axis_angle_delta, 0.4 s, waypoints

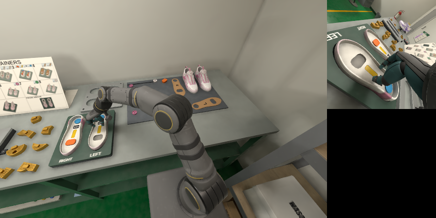R 434 397 874, 3 2 -100, 5 100 2, 16, tips 13 20 105, 12 62 106, 6 37 57. Base. Head -12 48. Camera 17 143 1391, 65 -14 -74, -21 -98 0

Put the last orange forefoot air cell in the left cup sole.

position: 7.9 -4.4 1.4; rotation: 0.21 0.29 -0.93 28.7; gripper: 2.5; thumb: -0.1 -0.6 0.0; index: 0.0 0.2 0.0; middle: -0.1 0.0 0.4
base: 0.0 0.0 0.0
